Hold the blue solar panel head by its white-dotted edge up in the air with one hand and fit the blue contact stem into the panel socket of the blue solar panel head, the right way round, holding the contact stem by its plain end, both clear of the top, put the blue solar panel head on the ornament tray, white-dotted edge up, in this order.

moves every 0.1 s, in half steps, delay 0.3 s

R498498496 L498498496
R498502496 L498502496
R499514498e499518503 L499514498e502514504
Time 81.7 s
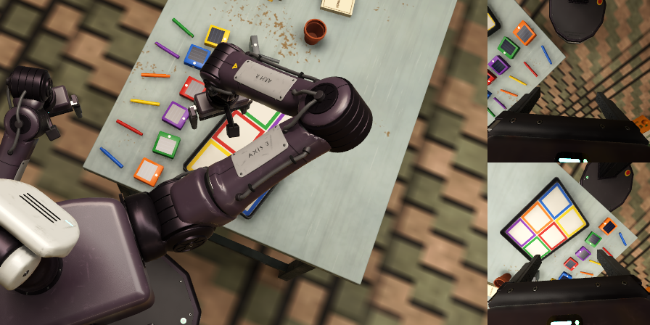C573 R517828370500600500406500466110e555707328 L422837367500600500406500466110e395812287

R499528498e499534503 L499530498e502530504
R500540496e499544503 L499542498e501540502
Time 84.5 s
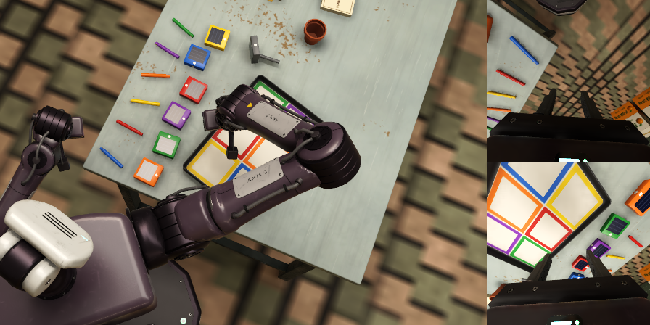C573 R521863380492596526402496483068e560740322 L422866371489596526401492488040e385843283

R456510567506522508500 L503498507519526511500
R462502560504518503500 L503498505517522508500
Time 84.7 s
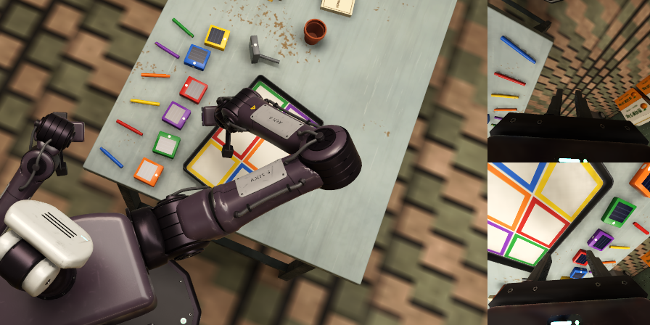C573 R519867386489594533401492491068e562746323 L422866372487593535401487497024e380842282

R467498557501518497500 L504498503514522507500
R469498561499518494500e467672520 L504496503514524507500
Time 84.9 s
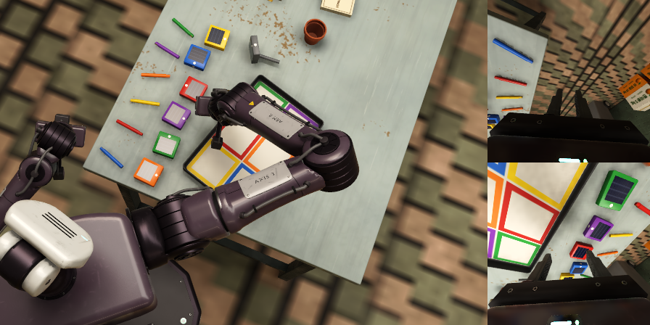C573 R514869394488592537401487500068e565757325 L422866373487589544402482507024e375842281

R469500565500518491500 L504498503514524507500
R467508575503520488500 L505498502515528508500
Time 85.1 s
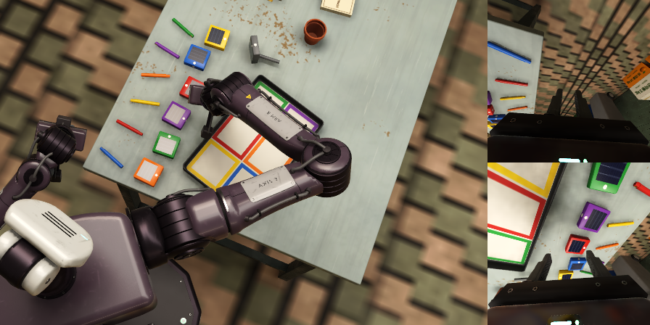C573 R511869401490592539401487507068e566771325 L423866374489586550403479514024e371841281

R471520580504524485500 L506498504515530508500
R479530576506524484500 L508498503513532509500
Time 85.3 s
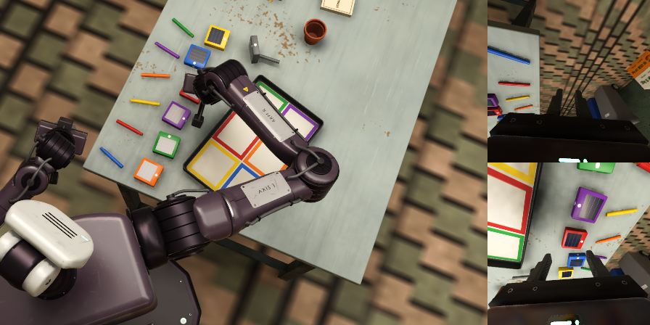C573 R508869408495592539402489514068e563790327 L423866374491583555405476521024e368840280

R489540567507520486500 L511496499513534509500
R500542547505512491500 L512496497511536508500
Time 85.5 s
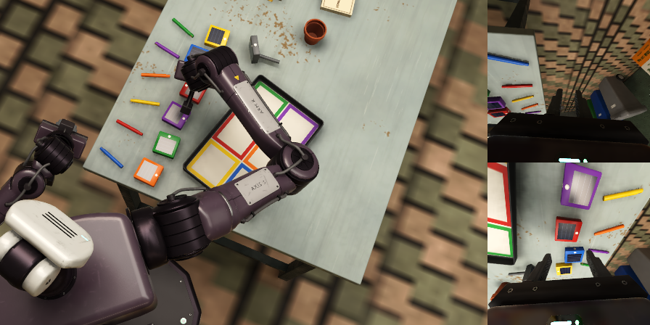C573 R504871417503592539403493522068e555802333 L424866375495579561409471530024e364839279

R505534524 L512496497511536508500
R507520510 L514496496508536507500
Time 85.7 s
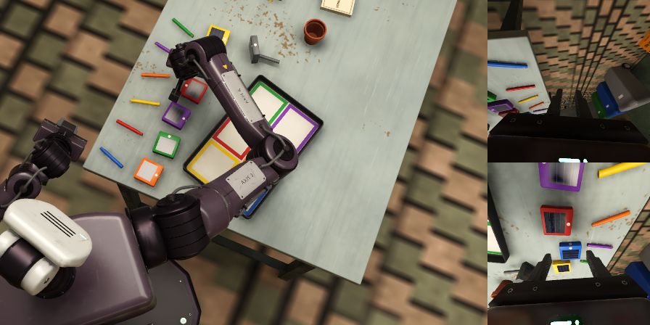C573 R502875426511591540405498530068e546809339 L425866376500576565415466540024e361838279

L513496494506536508500
R499500498503500501500 L514498493503536507500
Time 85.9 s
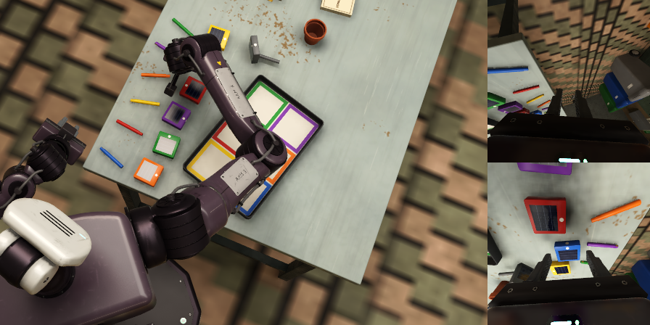C573 R502880430515590540406500534068e541812342 L426865376506574567422462549024e359837277

R499498498 L514498491500536509500
L515498491498536510500
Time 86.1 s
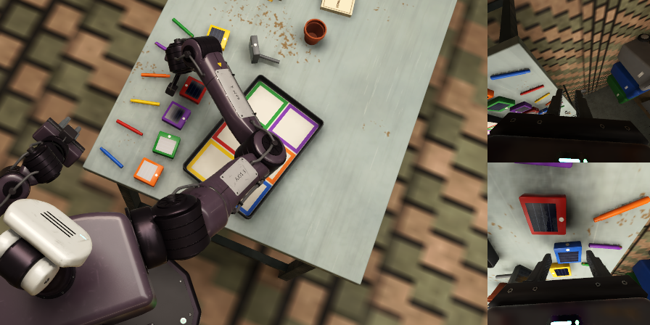C573 R503882431515590541406500534068e540813343 L428865375513572568431458558024e358837275

L516498488496536511500
L518500487494534510500
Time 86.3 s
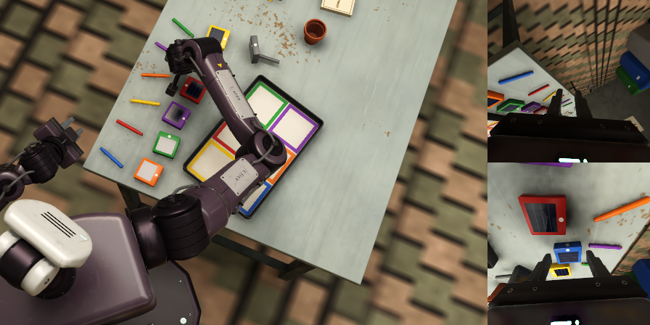C573 R503882431515590541406500534068e540813342 L430865375520572566441455567024e358838273

L519500484492534511500e531502534
L519502484490534511500e533498546
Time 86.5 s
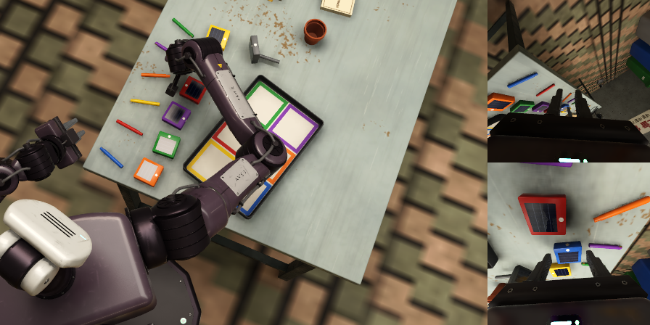C573 R503882431515590541406500534068e541813342 L431865374526574562453454575024e361839272

L521502483488532512500e536496554
L523504483484532514500e535488565
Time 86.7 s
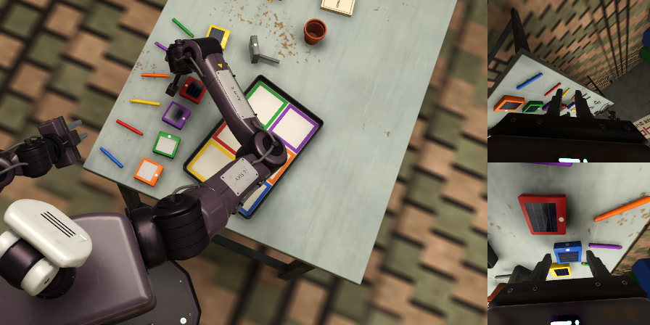C573 R503882431514590541406500534068e541813342 L434865372531576557464454581024e364841274

L524504480485532516500e519472577
L526504479484530517500e493452589
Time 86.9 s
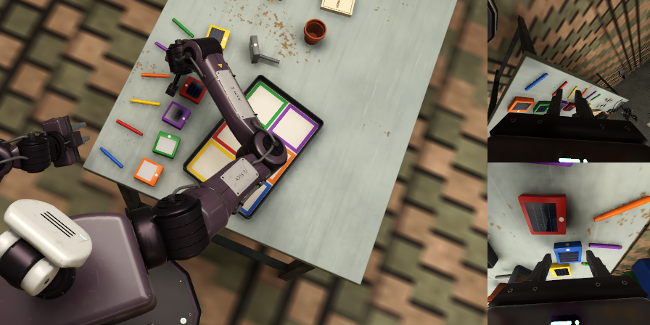C573 R503882431515590541406500534068e541812342 L436865371534580550477456587024e367840278

L524504480484530518500e467422604
L522504481485528520500e463402608
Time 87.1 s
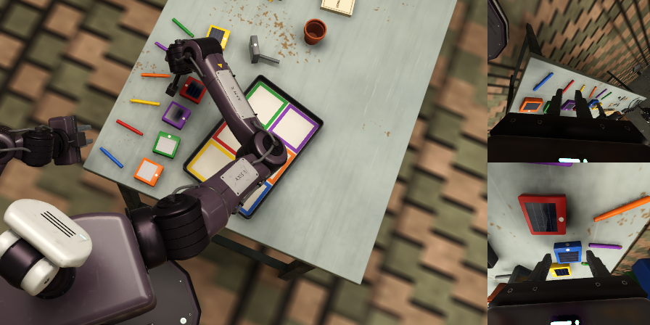C573 R503882431515590541406500534068e541812342 L439865369536584541490460591024e371839285

L519508480483528521500e479398601
L518508478485528520500e502404585
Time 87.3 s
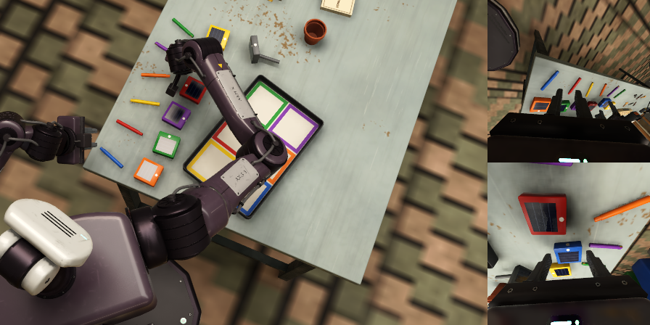C573 R503882431515590541406500534068e541813342 L442866367534588532503465594024e371835294

L519506480486528522500e522412571
L521508479488528521500e538422562
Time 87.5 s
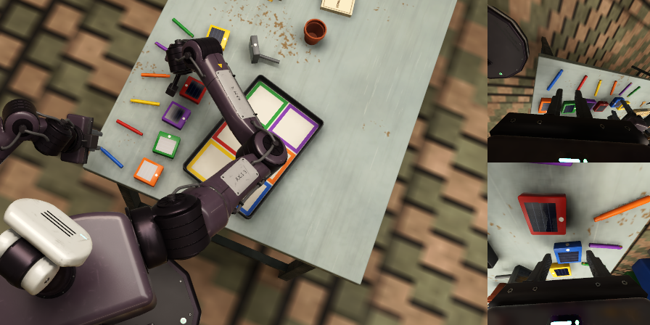C573 R503882431515590541406500534068e541812342 L444867365530592524516471594024e366825305

L522512481490530520500e549432552
L518514483490530520500e555442541
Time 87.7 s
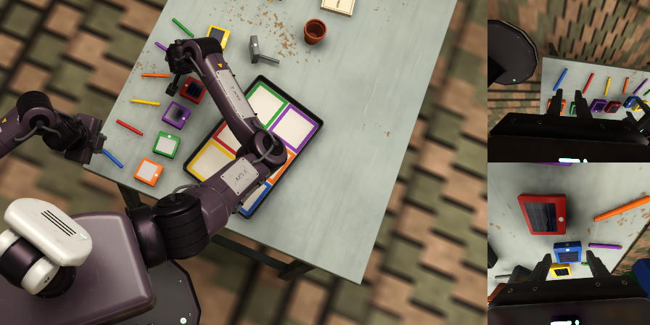C573 R503882431515590541406500534068e541813342 L446868363524596516528477593024e366814315

L516516483491530519500e561454531
L518524483493530519500e564464523
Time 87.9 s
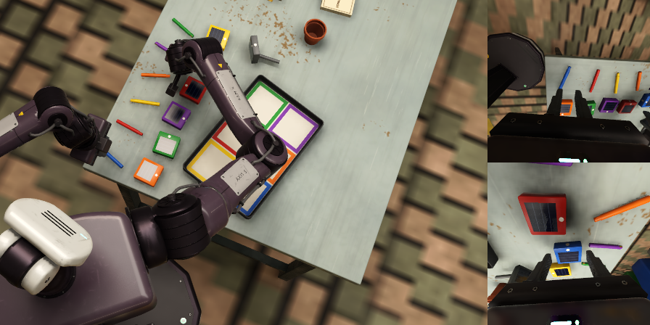C573 R503882431515590541406500534068e541812342 L449869361517598509540484590024e370805321

L519536484494528516500e563472517
L513540490498520510500e547480511
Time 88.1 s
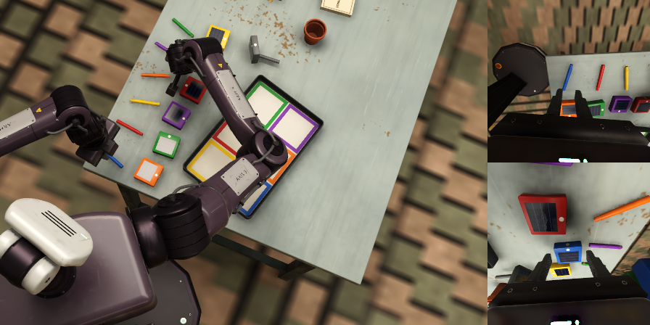C573 R503882431515590541406500534068e541813342 L451871360510599504551491586024e376799326

L504540494500508504500e527488505
L498528496501502502500e514494502
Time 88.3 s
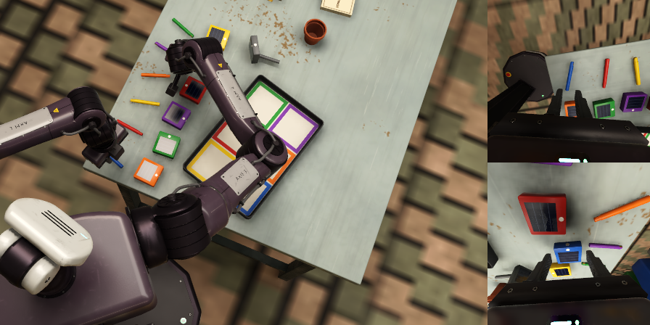C573 R503882431515590541406500534068e541812342 L453874358504600501561497579024e383795328

hold
hold
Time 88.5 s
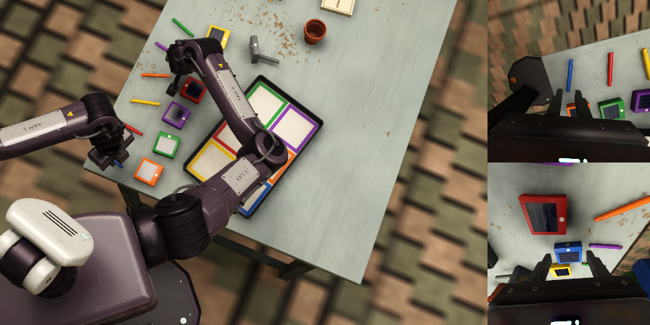C573 R503882431515590541406500534068e541813342 L454879358500600500566500576024e388793330

hold
hold
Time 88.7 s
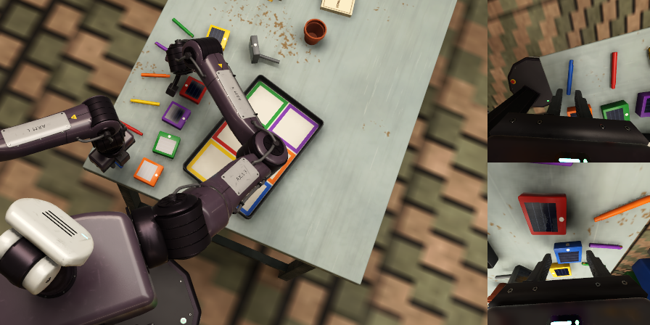C573 R503882431515590541406500534068e541813342 L454882357500600500566500575024e390792330

hold
hold
R497496495 L497498495
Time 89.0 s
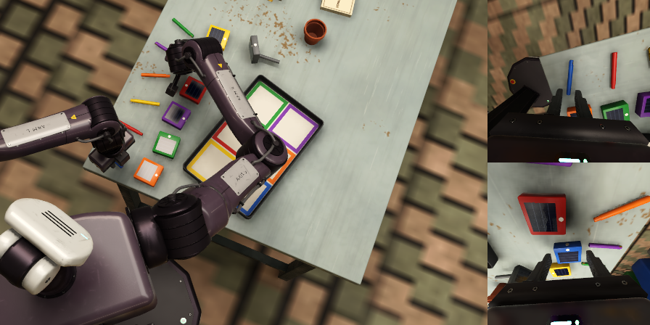C573 R503882431514590541406500534068e541813342 L454882357500600500566500575024e390792330

hold
hold
hold
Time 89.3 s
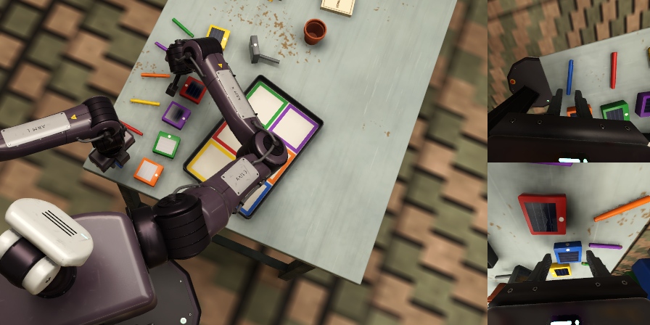C573 R503882431515590541406500534068e541813342 L454882357500600500566500575024e390792330

R503504501 L499508498
R504512505 L501520497
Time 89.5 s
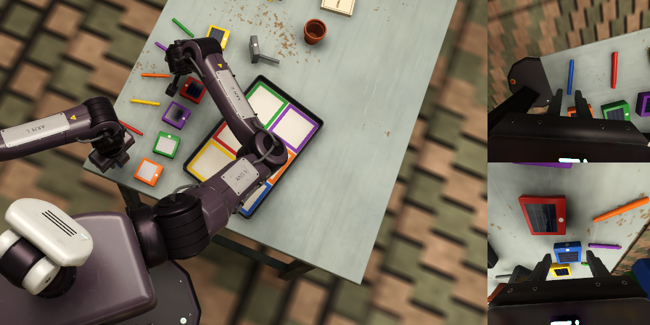C573 R503881431515590541406500534068e541813342 L454882357500600500566500575024e389792330

R503518507500502500500 L500526496
R502520508 L498526496
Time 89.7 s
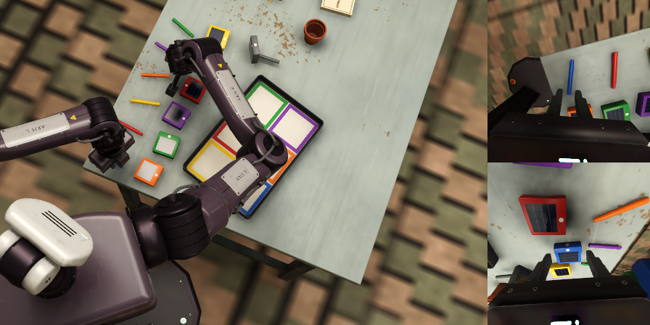C573 R503882431515590541406500534068e541813342 L454882357500600500566500575024e389792330

R502522508 L498522496
R503518507 L499518498
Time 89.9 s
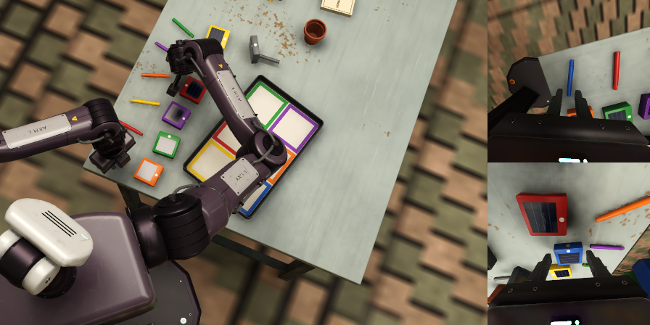C573 R504884432515590541406500534068e541813342 L454885357500600500566500575024e390793330

R502508504 L498510496
L498502496
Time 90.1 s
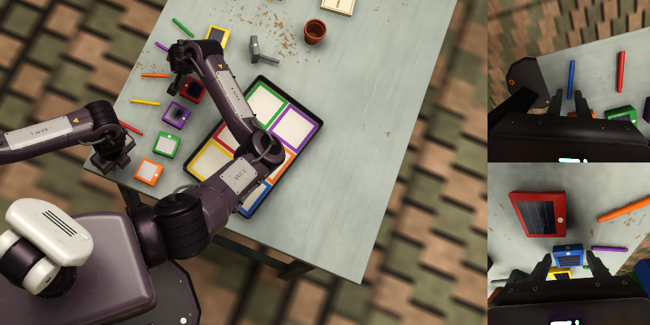C573 R504886433515590541406500535068e539813342 L454888357500600500566500575024e390795329

hold
R498498496502500499479 L499498498500500500476
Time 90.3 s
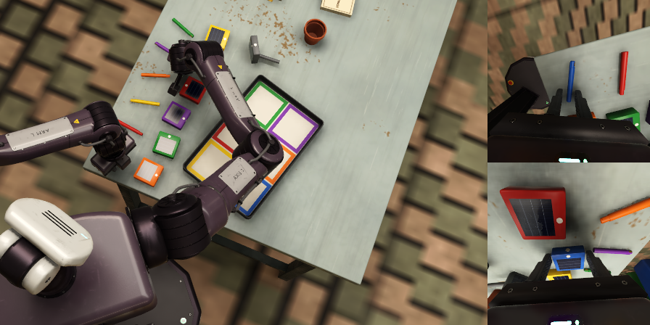C573 R505888434515590541406500535068e539814343 L454890357500600500566500575024e391796329

hold
hold
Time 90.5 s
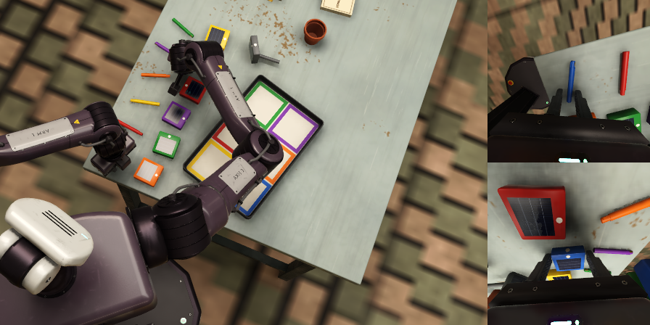C573 R504888434515590541406500534068e539814343 L454890357500600500566500575024e391796329

hold
hold
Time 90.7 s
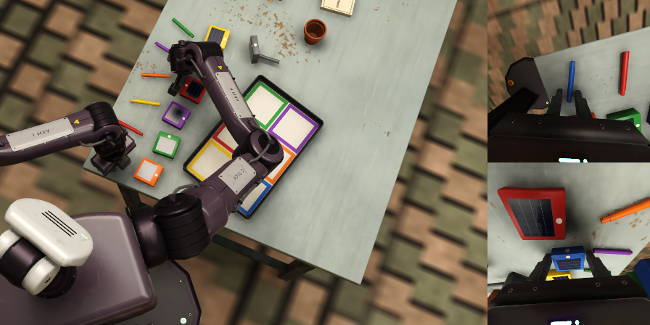C573 R504889434515590541406500534068e539814343 L454890357500600500566500575024e391796329

hold
hold
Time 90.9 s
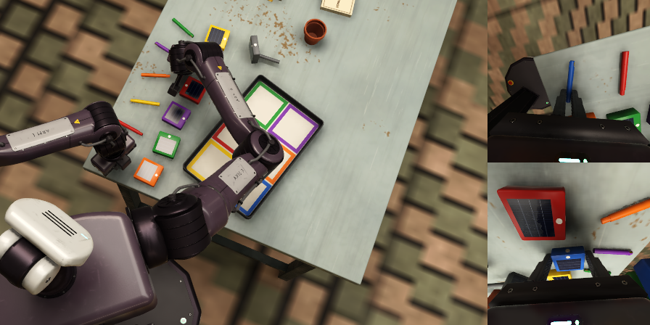C573 R504889434515590542406500534060e539814343 L454890357500600500566500575009e391796329

hold
R498476496 L498476496
R497454495500498500500 L496452497502502499500
R490438487500492504500 L493442499504510498500e485456511
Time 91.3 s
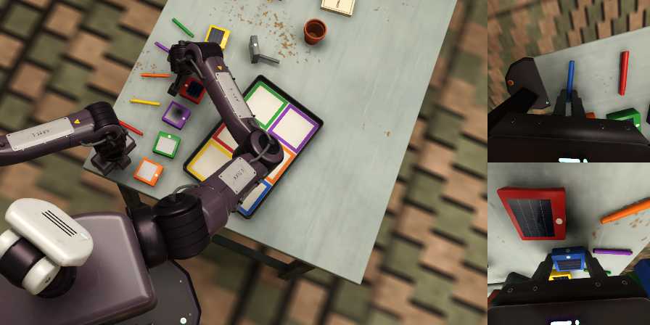C573 R504889434515590542406500534060e539814343 L454890357500600500566500575009e391796329

R479438479502486508500 L489444501505520497500e484448512
R472452469501478513500 L486458502508528498500e477460507
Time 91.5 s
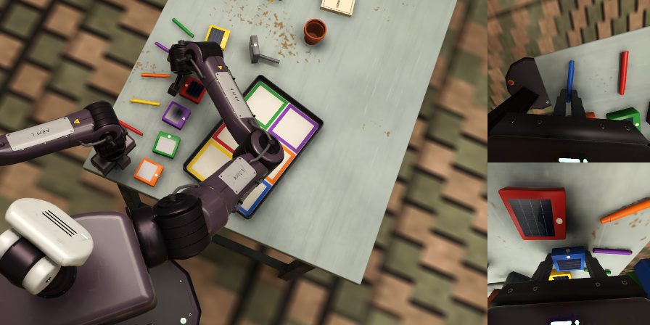C573 R504887434515590542406500534059e539814343 L454888357500600500566500575009e391795329

R464468462503474516500 L486474504510532498500e475472503
R461474459504472518500 L485482505510534498500e471478500
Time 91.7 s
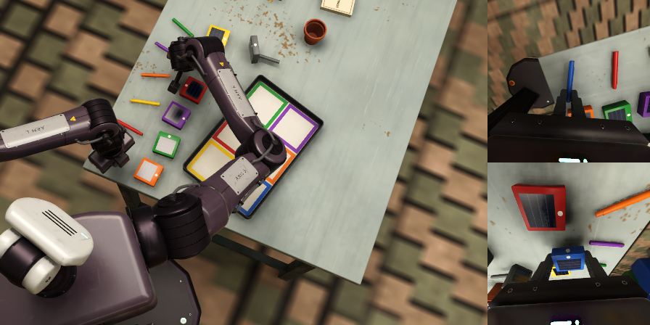C573 R503881433513590542405498532059e541812342 L454882357501600501568499573009e388790330

R461474459504470518500e537474476 L485482505509534496500e470484497
R461474459503470516500e534470478 L482482504509534496500
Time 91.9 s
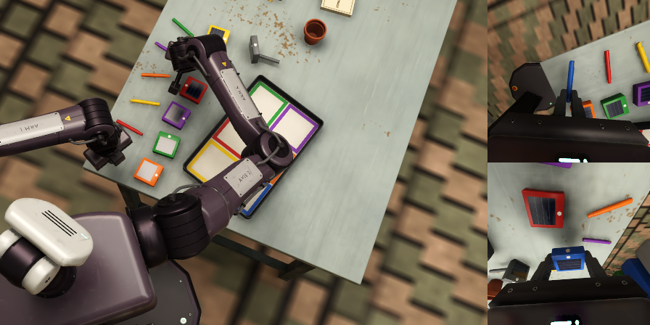C573 R500875430505590544403494524059e544810340 L452877358502600504575496566009e385786331

R460474457503470516500 L484484503512534497500
R460476457504472518500 L485484505512532497500
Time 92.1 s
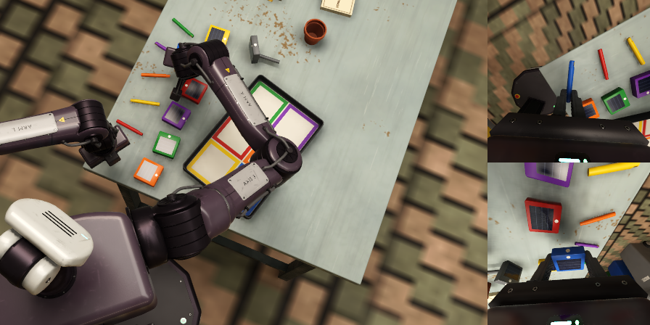C573 R496872426495589545402487514059e549808337 L451875359503600508583493555009e382783331

R460474457504472518500 L486482504510532498500
R462474456504470518500 L486482504510534498500e463494491
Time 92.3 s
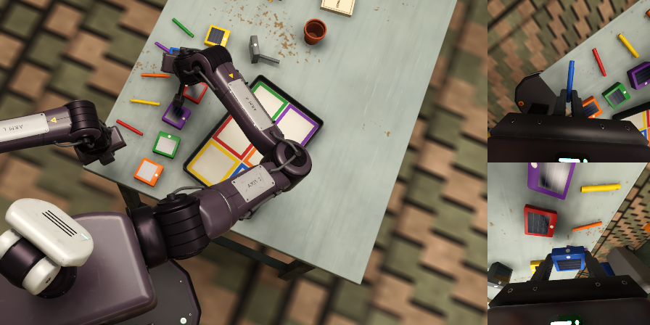C573 R492870422484588545402481502059e553805334 L449873359506599510589490543009e378781331

R462474456504470518500 L484482503511534495500
R462474456503470516500 L484482503511534495500
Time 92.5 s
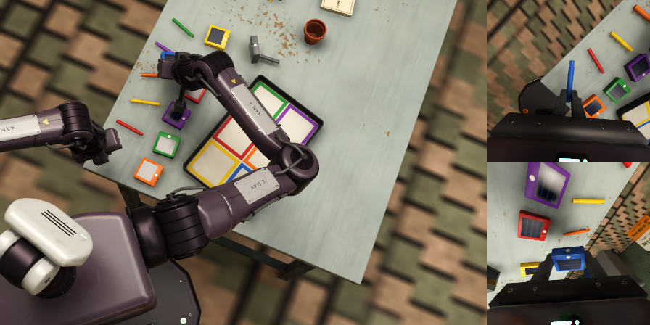C573 R487867418474586544404475492059e557802331 L448872360509599514594487531009e375779330

R462472456503472516500 L485482505512534497500
R463472454504472518500 L486482504510534498500
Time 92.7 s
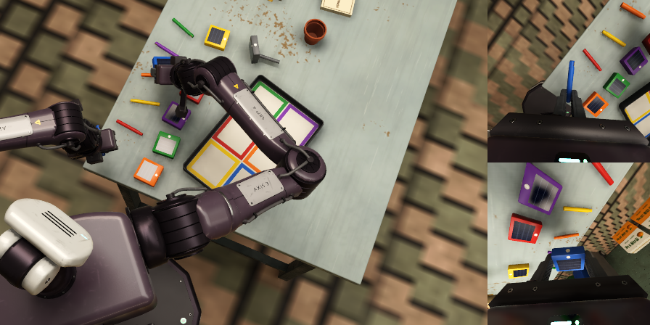C573 R483865413463583542407469480059e559798329 L446870361512598516597485518009e371778329

R463474454504470518500 L486482502510534498500
R463474454504470518500 L486482502512532497500
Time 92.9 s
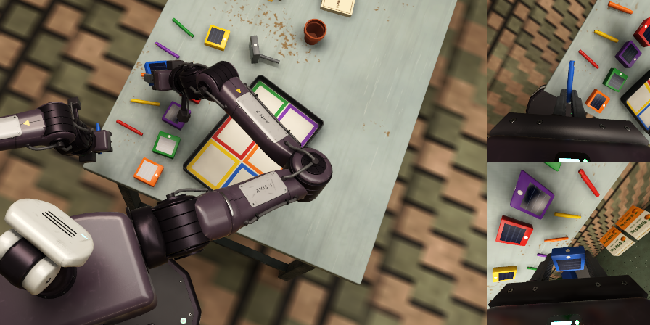C573 R479862409454580538412463470059e562795327 L445868362516597519598483505009e366777328

R463472454504472518500 L484482503511532495500
R464472453503472516500 L486482502509534496500
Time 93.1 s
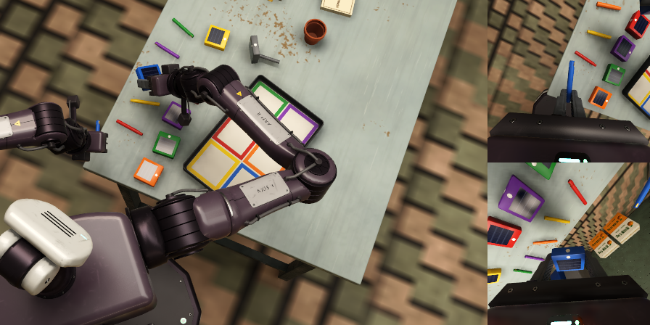C573 R475859404445576534418458460059e563791326 L443866362519596520598482491009e363775327

R464472453503472516500 L486482502510534498500
R465472454504472518500 L486482502512534497500
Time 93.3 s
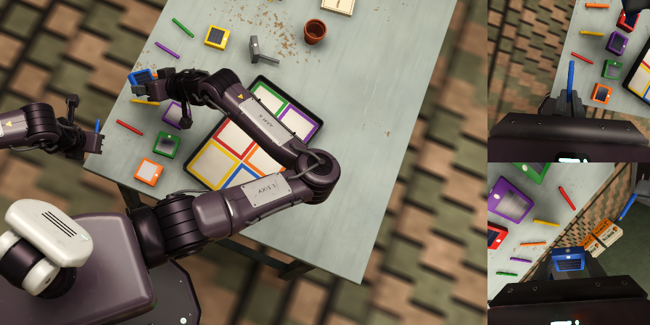C573 R470856399436571528427454450059e564789325 L442864363523595522596482478009e359774325

R464474453504470518500 L485482501511534495500
R467474454503472516500 L485482501509534496500
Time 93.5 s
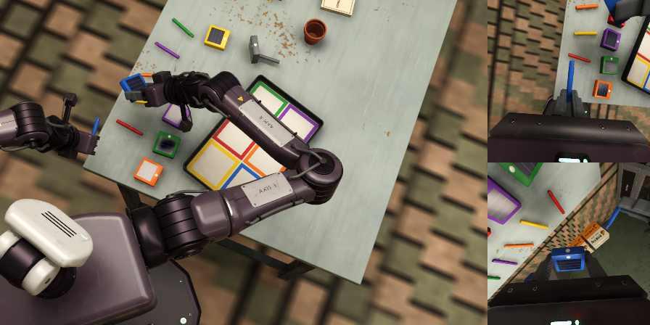C573 R466854394429567522435450442059e565787325 L440862363527594522592481465009e355772323

R471476458504476514500 L486482502510534498500
R478482468503482512500 L486482502512532497500
